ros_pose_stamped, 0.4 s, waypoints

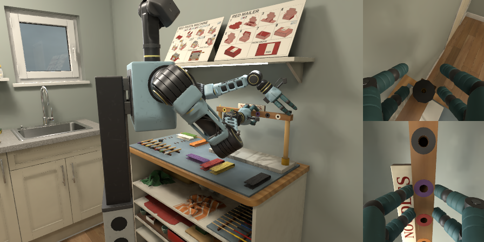R 599 186 1146, 86 50 1, 1 0 -100, 21, tips 19 -18 131, 19 19 131, -19 19 131, -19 -18 131. L 697 34 1185, 63 -40 -66, -54 -84 0, 42, tips 19 30 131, 19 -28 131, -19 -28 131, -19 28 131. Base. Camera -85 -911 1368, 25 95 -20, 96 -26 -2
right_pose: {position: {x: 0.5994, y: 0.1857, z: 1.1464}, orientation: {x: -0.610, y: 0.349, z: -0.356, w: 0.616}}
right_gripper: {position: 0.0207}
right_thumb: {thumb_x: 0.0186, thumb_y: -0.0179, thumb_z: 0.1308}
right_index: {index_x: 0.0186, index_y: 0.0191, index_z: 0.1308}
right_middle: {middle_x: -0.0186, middle_y: 0.0189, middle_z: 0.1307}
right_ring: {ring_x: -0.0186, ring_y: -0.0179, ring_z: 0.1305}
left_pose: {position: {x: 0.6967, y: 0.0337, z: 1.1854}, orientation: {x: 0.875, y: -0.257, z: 0.394, w: 0.113}}
left_gripper: {position: 0.0416}
left_thumb: {thumb_x: 0.0186, thumb_y: 0.0296, thumb_z: 0.1313}
left_index: {index_x: 0.0186, index_y: -0.0282, index_z: 0.1314}
left_middle: {middle_x: -0.0186, middle_y: -0.0282, middle_z: 0.1313}
left_ring: {ring_x: -0.0186, ring_y: 0.0281, ring_z: 0.1314}
base: {forward: 0.0000, left: 0.0000, turn_left: 0.000}

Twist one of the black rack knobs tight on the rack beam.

right_pose: {position: {x: 0.6009, y: 0.1829, z: 1.1422}, orientation: {x: -0.612, y: 0.350, z: -0.355, w: 0.614}}
right_gripper: {position: 0.0060}
right_thumb: {thumb_x: 0.0186, thumb_y: 0.0123, thumb_z: 0.1156}
right_index: {index_x: 0.0186, index_y: -0.0257, index_z: 0.0988}
right_middle: {middle_x: -0.0186, middle_y: -0.0260, middle_z: 0.0987}
right_ring: {ring_x: -0.0186, ring_y: 0.0282, ring_z: 0.0908}
left_pose: {position: {x: 0.7001, y: 0.0366, z: 1.1885}, orientation: {x: 0.902, y: 0.105, z: 0.416, w: -0.049}}
left_gripper: {position: 0.0209}
left_thumb: {thumb_x: 0.0186, thumb_y: 0.0193, thumb_z: 0.1310}
left_index: {index_x: 0.0186, index_y: -0.0176, index_z: 0.1313}
left_middle: {middle_x: -0.0186, middle_y: -0.0176, middle_z: 0.1312}
left_ring: {ring_x: -0.0186, ring_y: 0.0190, ring_z: 0.1312}
base: {forward: 0.0001, left: -0.0001, turn_left: 0.000}
